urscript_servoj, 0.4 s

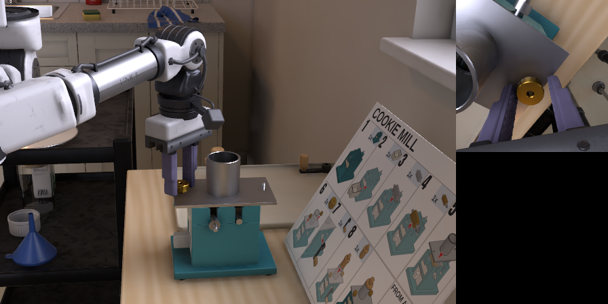R joints 112 92 -77 139 101 -97 -88, 467 -208 146, 0 1 -100, -90 -43 0, 34. Torso joints 581. Base. Camera 87 -1064 554, 45 82 -35, 88 -47 2
servoj([1.9607, 1.6016, -1.3502, 2.4322, 1.7664, -1.6859, -1.5286])
rq_move(175)
set_torso([0.581])
set_base([0.000, 0.000, 0.0000])

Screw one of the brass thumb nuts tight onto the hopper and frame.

servoj([1.9578, 1.5913, -1.3456, 2.4302, 1.7637, -1.6949, -2.4334])
set_torso([0.580])
